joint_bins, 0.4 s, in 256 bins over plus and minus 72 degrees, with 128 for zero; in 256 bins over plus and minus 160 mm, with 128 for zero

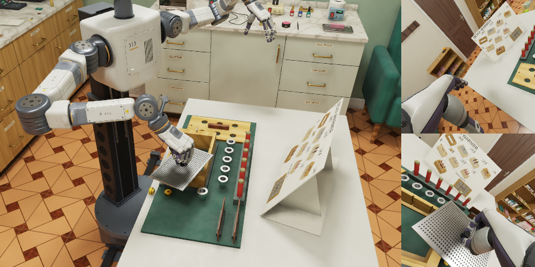R joints 79 65 -79 112 68 -59 30, 556 -253 1009, 1 0 -100, 93 36 1, 3, tips 15 34 124, 16 59 126, 7 45 63, -10 42 57, -22 41 51. L joints -3 82 43 122 87 -96 26, 403 425 1193, 0 0 -100, -100 0 0, 96, tips 15 12 123, 21 -106 124, 4 -106 125, -13 -107 122, -28 -104 102. Torso joints 718. Base. Camera 1189 -981 1810, -50 64 -58, 78 62 2

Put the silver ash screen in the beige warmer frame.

126 118 129 144 122 123 136 0 128 128 128 128 128 128 128 128 128 128 129 127 128 129 128 128 128 128 128 128 128 128 255 128 128 128 128 128 128 128 128 128 128 128 128 128 128 128 128 128 128 128
